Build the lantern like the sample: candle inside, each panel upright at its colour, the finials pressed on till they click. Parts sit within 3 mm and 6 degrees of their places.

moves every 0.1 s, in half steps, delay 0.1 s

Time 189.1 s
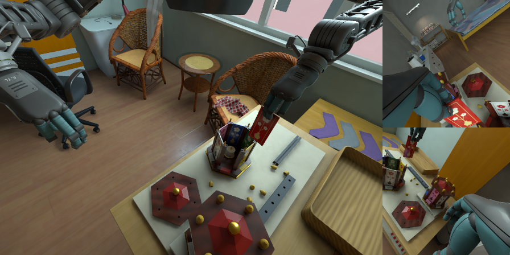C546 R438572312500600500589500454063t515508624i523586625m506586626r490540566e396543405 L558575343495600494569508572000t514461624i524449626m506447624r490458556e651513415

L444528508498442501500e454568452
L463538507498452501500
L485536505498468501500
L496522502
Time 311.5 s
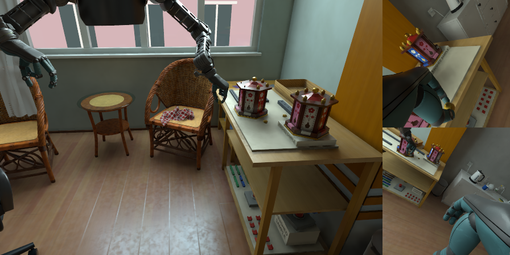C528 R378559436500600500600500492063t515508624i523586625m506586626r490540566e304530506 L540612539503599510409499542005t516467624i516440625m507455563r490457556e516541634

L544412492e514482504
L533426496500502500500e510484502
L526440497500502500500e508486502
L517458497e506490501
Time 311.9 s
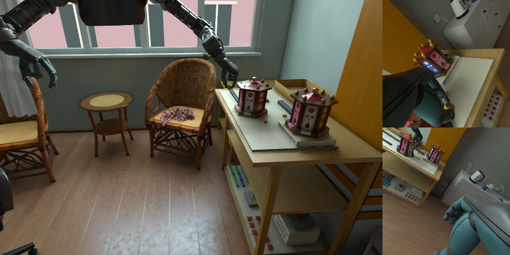C528 R378559436500600500600500492063t515508624i523586625m506586626r490540566e304530506 L550592537504599510409500542005t516467624i516440625m507455563r490457556e519537635

L509476500e504496500
L503490499
L500498500
L500500500
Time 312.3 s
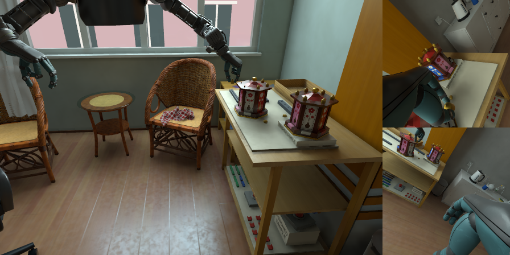C528 R378559436500600500600500492063t515508624i523586625m506586626r490540566e304530506 L552586537504599509410500543005t516467624i516440625m507455563r490457556e520535635

hold
L502500501
L513500515
L527498531498502499500
L549502554
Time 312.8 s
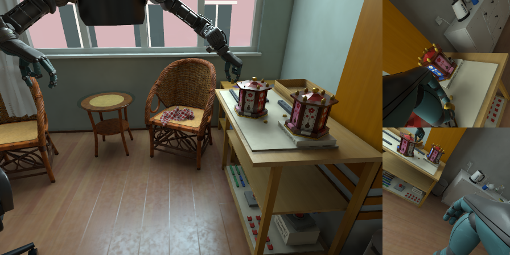C528 R378559436500600500600500492063t515508624i523586625m506586626r490540566e304530506 L553586538504599509410500543005t516467624i516440625m507455563r490457556e520535636

L566508576498500499500
L572518587496498498500
L572526587
L555532570496500498500
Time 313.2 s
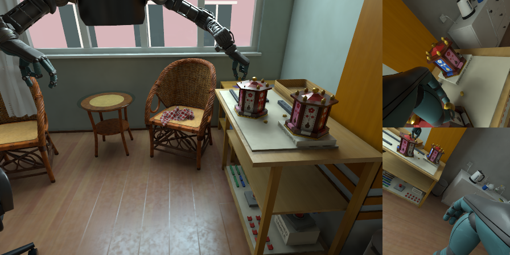C528 R379559436500600500600500492063t515508624i523586625m506586626r490540566e304530506 L566588553505600507410502543005t516467624i516440625m507455563r490457556e522524649

L534532549496500498500
L516524527
L505510509
hold
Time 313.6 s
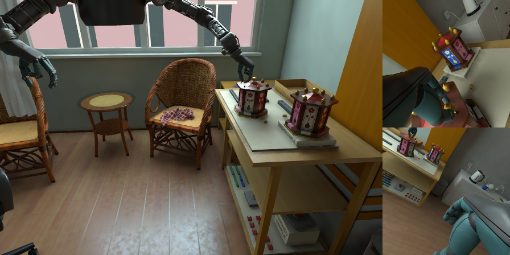C528 R378559436500600500600500492063t515508624i523586625m506586626r490540566e304530506 L575594565506600505409503542005t516467624i516440625m507455563r490457556e520520655

L500500500
hold
L500506500496500503500
L500514500493500506500
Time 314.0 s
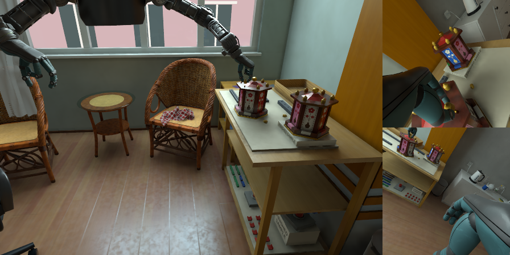C528 R378559436500600500600500492063t515508624i523586625m506586626r490540566e304530506 L575595565506600505409503542005t516467624i516440625m507455563r490457556e520520655

L499512502494500504500
hold
hold
hold
L500502500497500501500
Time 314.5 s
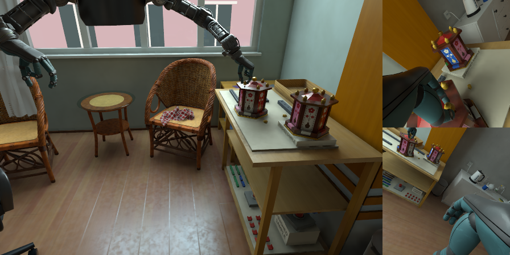C528 R378559436500600500600500492063t515508624i523586625m506586626r490540566e304530506 L575596565504600501409503542005t516467624i516440625m507455563r490457556e519522656

hold
L500502500497500501500
hold
L499506502
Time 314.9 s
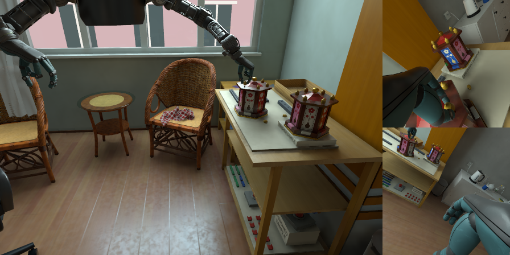C528 R378559436500600500600500492063t515508624i523586625m506586626r490540566e304530506 L575597565503600500409503542005t516467624i516440625m507455563r490457556e518522657

L499510502
L500512500
L500510500
hold
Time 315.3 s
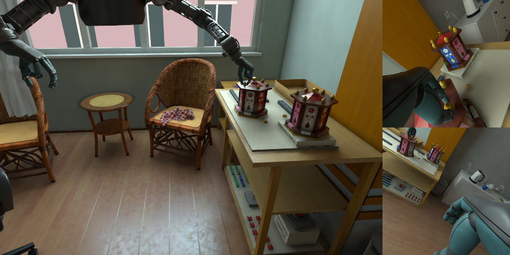C528 R378559436500600500600500492063t515508624i523586625m506586626r490540566e304530506 L575599565503600500409503542005t516467624i516440625m507455563r490457556e518523656

hold
L501500498
hold
Lt501489496i501510497
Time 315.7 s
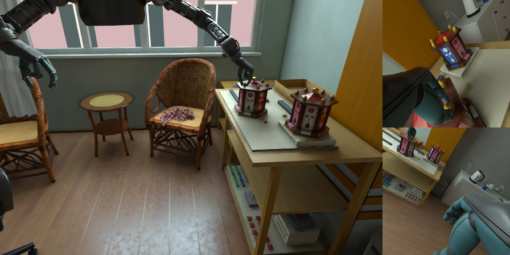C528 R378559436500600500600500492063t515508624i523586625m506586626r490540566e304530506 L575599565503600500409503542005t516467624i516440625m507455563r490457556e518523656

Lt500496499i500503499
L500502500t500501500i500499500
Lt500503500i500497500
Lt500505500i500496500
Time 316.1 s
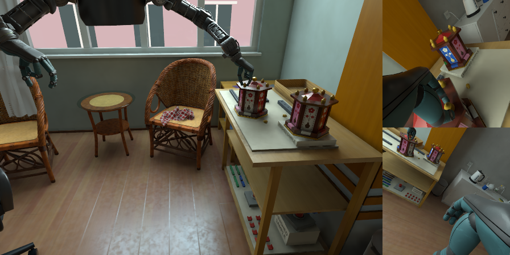C528 R378559436500600500600500492063t515508624i523586625m506586626r490540566e304530506 L575599565503600500409503542007t515468624i515438625m507455563r490457556e518524656

Lt500506500i500495500m500502503r500502504
L500496500t500504500m500501503r500503506
L500476500m500501507r500503507
L497460501m500501507r500501506
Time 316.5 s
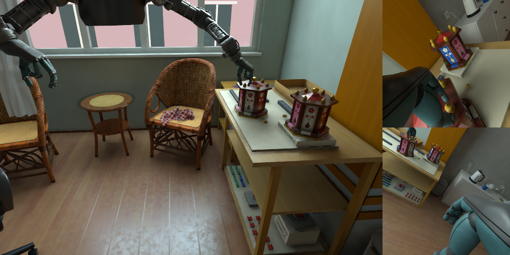C528 R378559436500600500600500492063t515508624i523586625m506586626r490540566e304530506 L575599565503600500409503542014t515474624i515433625m507456566r490460560e518524656

L492466503501500503500m500502504
L482484505501500507500m500500503e502482510
L478498509r500499501e497490512
L481506511
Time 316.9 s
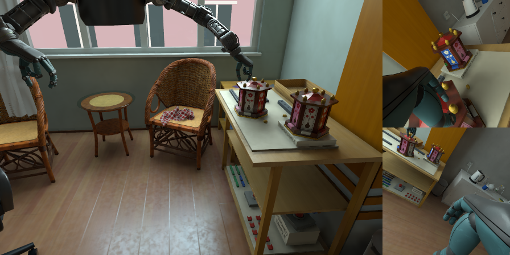C528 R378559436500600500600500492063t515508624i523586625m506586626r490540566e304530506 L572593565500600500409500542014t515474624i515432625m507458572r490460565e518520658

L488508507m500499502
hold
hold
hold
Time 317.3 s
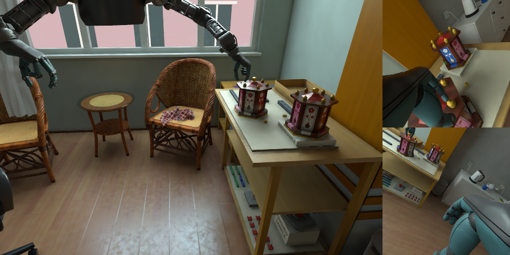C528 R378559436500600500600500492063t515508624i523586625m506586626r490540566e304530506 L570594567500600500409500542015t515474624i515432625m507456574r490460566e517520660

L499502502
L499504502499500502500
L499506502
L501506503
L498508504502500501500
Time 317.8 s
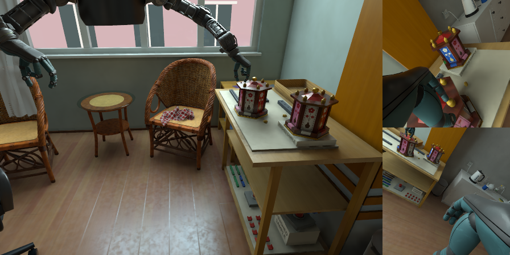C528 R378559436500600500600500492063t515508624i523586625m506586626r490540566e304530506 L570595567499600500409500542015t515474624i515432625m507456574r490460566e517520660

L497514505
L495520506503500504500i499500500
L491526509504498506500
L490532513
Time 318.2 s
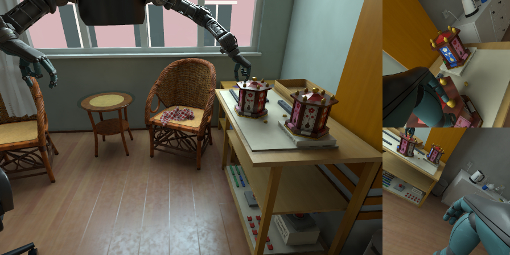C528 R379559436500600500600500492063t515508624i523586625m506586626r490540566e304530506 L571595567499600500409500543013t515474624i516435624m507456574r490460566e517520660

L486538515506498507500i499496502
L482544518i499495502
L482548520507500508500i499493503
L479550521i499490503
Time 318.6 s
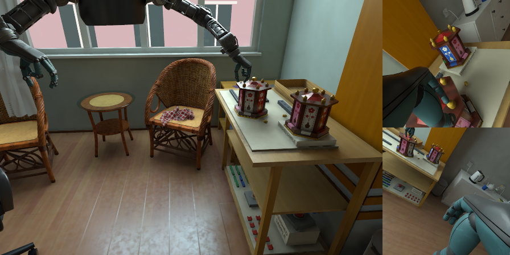C528 R379559436501600500600499492063t515508624i523586625m506586626r490540566e304530506 L571596567499600500409499542011t515474624i516439623m507456574r490460566e517521660

Li498488504
Li498486504
Li498484505
L479546521i497482505
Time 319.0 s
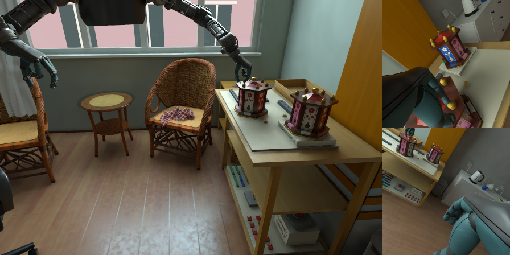C528 R379559436501600500600499492063t515508624i523586625m506586626r490540566e304530506 L571596567499600500410499543011t515474624i516440623m507456574r490460566e517521660

L481534517506498507500i497481504
L484520510503498504500i498482503
L491506505502500501500i498484502e504492500
L497494501502500501500e505492498
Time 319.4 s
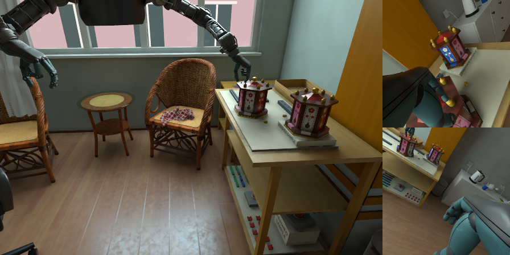C528 R379560436500600500600500492063t515508624i523586625m506586626r490540566e304530506 L570595567500600499409500542016t515474624i514429626m507456574r490459566e516521660

L503488499502500501500e505492498
L504484495i501506499
L512492494i501511498
L520502490i501511498
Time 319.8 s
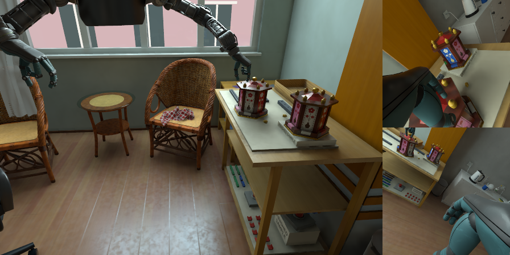C528 R379559436500600500600500492063t515508624i523586625m506586626r490540566e304530506 L571593567500600500409500542019t515474624i514424627m507456574r490459566e517519660

L523508489
L517514493
L508522497
L503526499
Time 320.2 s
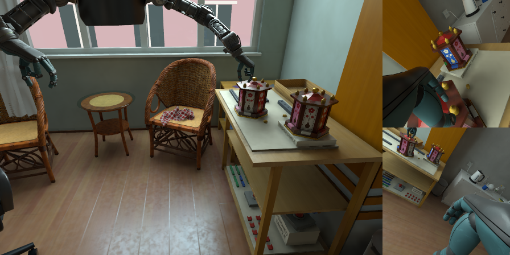C528 R379559436500600500600500492063t515508624i523586625m506586626r490540566e304530506 L575595565499600500409499542015t515474624i515432625m507456574r490459566e520519657

L500522500
L499518502
hold
hold
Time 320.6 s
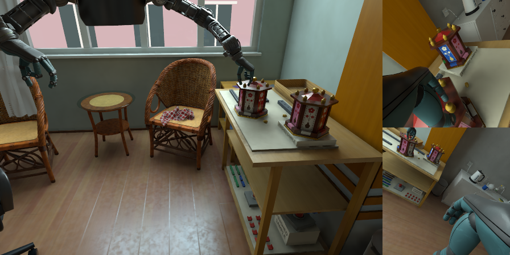C528 R378559436500600500600500492063t515508624i523586625m506586626r490540566e304530506 L575599565499600500409499542015t515474624i515432625m507456574r490459566e519521656

hold
hold
L501502498t500496500i500505500
L501504498
Lt500496500i501505500
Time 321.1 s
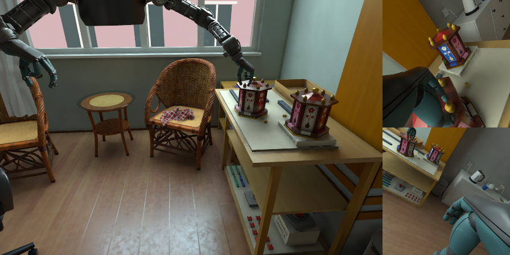C528 R378559436500600500600500492063t515508624i523586625m506586626r490540566e304530506 L575599565499600500409499542012t515472624i515434625m507456574r490459566e519521656

Lt500496500i501505500
Lt500496500i501505500
Lt499496500i500505500
Lt500498499i500503499
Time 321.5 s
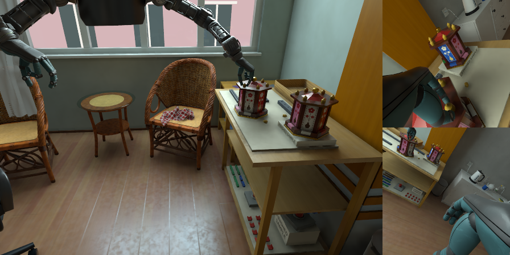C528 R378559436500600500600500492063t515508624i523586625m506586626r490540566e304530506 L575600565499600500409500542006t515469625i516439626m507456574r490459566e519522656

Lt501493498i501508497m500500498r500500499
L500498500t501487496i502513495m500500497r500500497
L500496500t501486495i502513495m500500497
L500494500t501485496i502513496m500500497r500500497
L500494500t501486496m500500497r500500497
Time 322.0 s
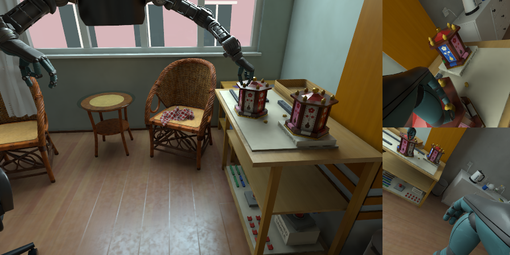C528 R378559436500600500600500492063t515508624i523586625m506586626r490540566e304530506 L575599565499600500409499542004t515468624i516440625m507456572r490459563e519522656

Lm500500497
Lt501487496i502515495m500500497r500500497
hold
Lm500500497r500499497
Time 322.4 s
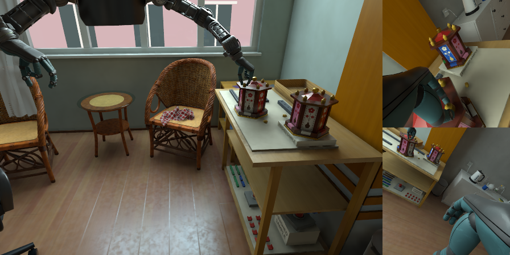C528 R378559436500600500600500492063t515508624i523586625m506586626r490540566e304530506 L575599565499600500409499542004t515467624i515440626m507456568r490459560e519521656

Lt501490497i502511496
L501502498t500497499i500504499m500500501r500500501
L501506498t500501500i500499500
Lt500503500i500497500
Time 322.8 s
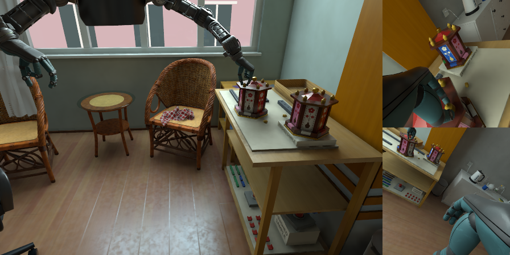C528 R378559436500600500600500492063t515508624i523586625m506586626r490540566e304530506 L575599565499600500409500542005t515468624i515440626m507456566r490459558e519521656

Lt500505500i499495500
Lt500506500i499493500m500500502r500501503
L499498502t500504500i500496500m500501504r500501505
L499480502t500501500m499501505r500500505e505484504
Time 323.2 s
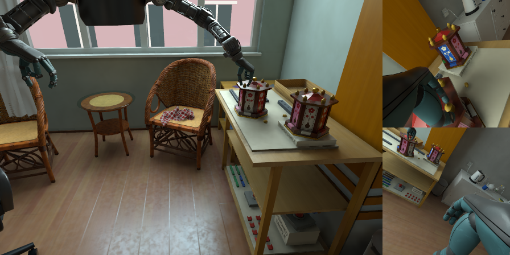C528 R378559436500600500600500492063t515508624i523586625m506586626r490540566e304530506 L575600565499600500409500542012t515473624i515434626m507456568r490459560e519522656

L501460498r500500504e508474506
L506450483e516472494
L512448466m500499502
L521434446500502500500
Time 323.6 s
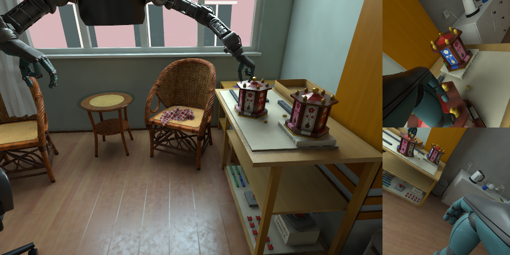C528 R378559436500600500600500492063t515508624i523586625m506586626r490540566e304530506 L575593564499600500409500542014t515474624i515433626m506457573r490460566e521517656

L526418437500506500500
L526400446500512500500
L521394461500518500500
L514402480500520500500
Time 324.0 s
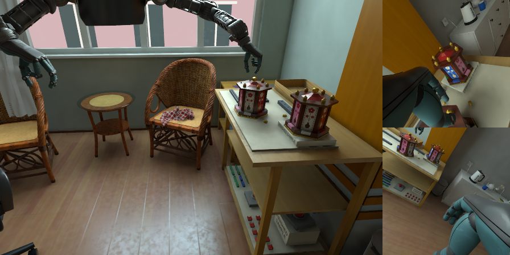C528 R378559436500600500600500492063t515508624i523586625m506586626r490540566e304530506 L580575552499600500412500547014t515474624i515432626m506456574r490460566e527511648

L508420493500518500500
L501456498500510500500
L500486500500504500500
hold
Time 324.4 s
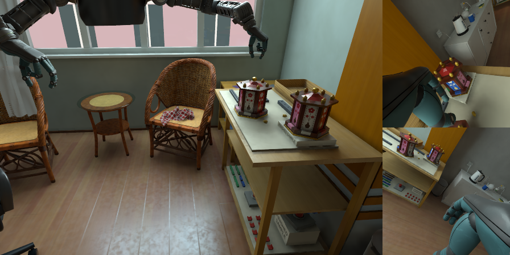C528 R379559436500600500600500492063t515508624i523586625m506586626r490540566e304530506 L582558549500600500418500557014t515474624i515432626m506456574r490460566e529505648

hold
hold
B502504505
B504511514
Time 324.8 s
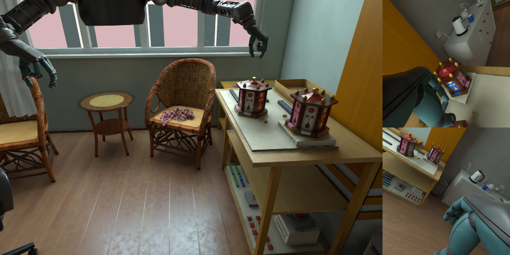C528 R379559436500600500600500492063t515508624i523586625m506586626r490540566e304530506 L582558549500600500418500557014t515474624i515432626m506456574r490460566e529505648

B507519524
B511526533
B514534542
B518540550
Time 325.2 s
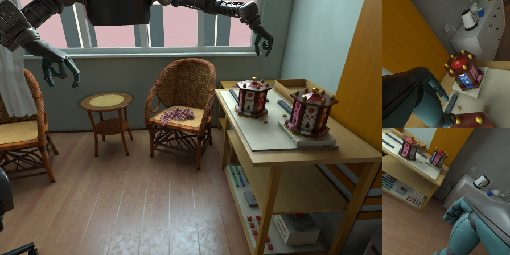C528 R401559435500600500600500500063t515508624i523586625m506586626r490540566e319530501 L595558565500600500414500551014t515474624i515432626m506456574r490460566e533505658

B523545557
B527550563
B531553568
B536555572
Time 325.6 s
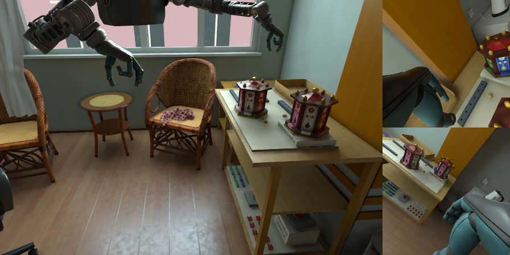C528 R454559440500600500598500518063t515508624i523586625m506586626r490540566e358530490 L621558601500600500406500534014t515474624i515432626m506456574r490460566e543505680

B541555574
B545553575
B548550575
B549547574
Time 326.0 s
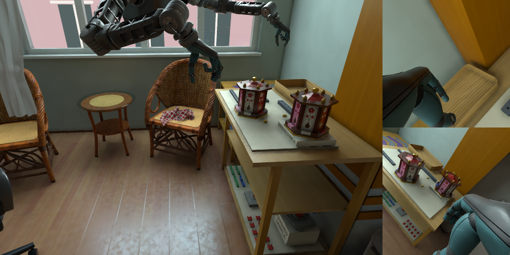C528 R520559452500600500592500539063t515508624i523586625m506586626r490540566e414530480 L647558647500600499401500513014t515474624i515432626m506456574r490460566e552505707

B549542572
B549536568
B546531562
B542526556
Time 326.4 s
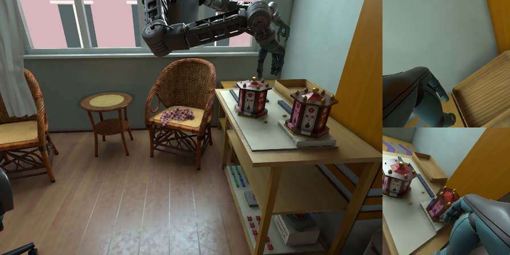C528 R579559471500600500582500558063t515508624i523586625m506586626r490540566e471530477 L661558689500600499400500491014t515474624i515432626m506456574r490460566e556505728

B538520549
B532515541
B524511532
B517507522
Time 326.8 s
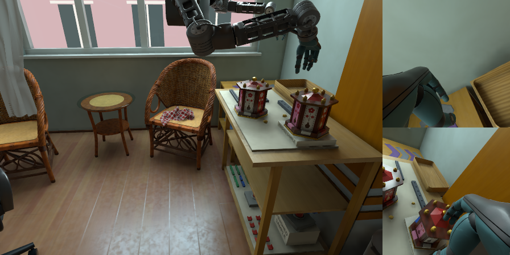C528 R615559487500600500573500569063t515508624i523586625m506586626r490540566e510530478 L666558714500600499403500477014t515474624i515432626m506456574r490460566e556505740

B510503513
hold
hold
hold
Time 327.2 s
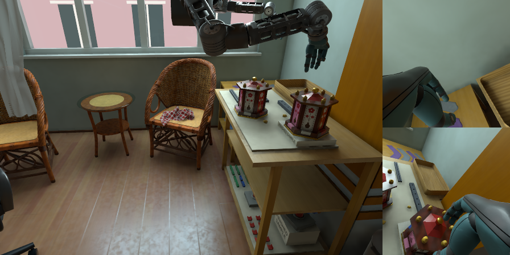C528 R622559491500600500570500571063t515508624i523586625m506586626r490540566e521530479 L666558720500600500403500474014t515474624i515432626m506456574r490460566e555505743

hold
hold
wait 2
Rt500498500i500503500m500497499
Rt500493501i498508501m499483492
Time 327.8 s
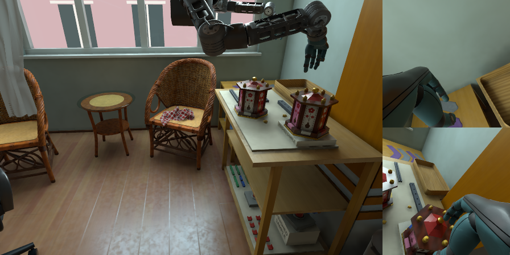C528 R622559491500600500570500571063t515508624i523586625m506586625r490540566e521530479 L666558720500600500403500474014t515474624i515432626m506456574r490460566e555505743

Rt500486501i494515500m499467476
Rt500483499i493516498m500465460
Rt500488498i494510497m501477460
Rt500494498
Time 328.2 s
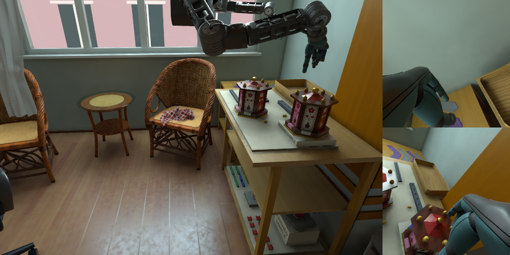C528 R622559491500600500570500571069t515492624i517603625m505548592r490540566e521530479 L666558720500600500403500474014t515474624i515432626m506456574r490460566e555505743

hold
Rm500499497
hold
Rm500500499
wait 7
R492500507504514506500t500514501i500493500
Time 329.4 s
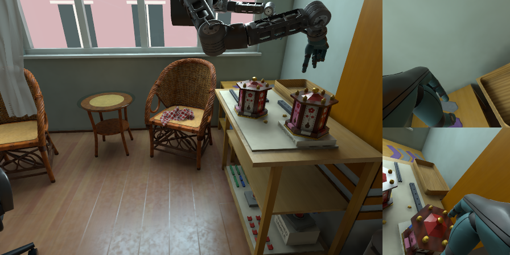C528 R622559491500600500570500571069t515488623i515601625m506544575r490540566e521530479 L666558720500600500403500474014t515474624i515432626m506456574r490460566e555505743

R481502517509528513500t500517501i500489500
R460520532516544518500t500515501i500489500
R444540544523554522500t500514500i500490499
R431560551526560519500t500514500i500488500
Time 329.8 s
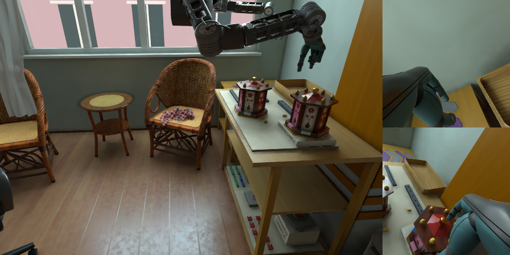C528 R617561495492599508583502556048t515504624i515591625m506544575r490540566e515531478 L666558720500600500403500474014t515474624i515432626m506456574r490460566e555505743

R431572551527562517500t500513500i500487500
R434582551529562514500t500511500i500487500
R437588548531564510500t500501500i500498500
R443600546528564507500t500505499i500494499m500500498r500501498
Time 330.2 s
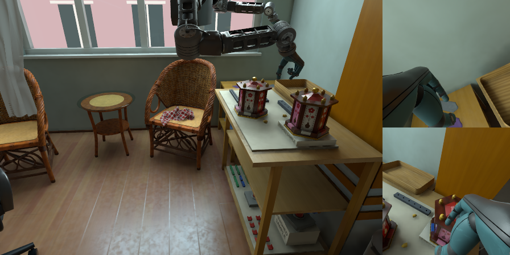C528 R603576507489594533599507515026t515519624i515576625m506544575r490540566e495534478 L666558720500600500403500474014t515474624i515432626m506456574r490460566e555505743

R453608544523562502500t500502500i500497500m500500499r500501500
R466614544515558501500i500496500m500500501r500500501e432568578
R477616544507554499500t500502500i500497500m500500501r500500501e448584604
R490616544503548499500t500499500i500501500e468586618
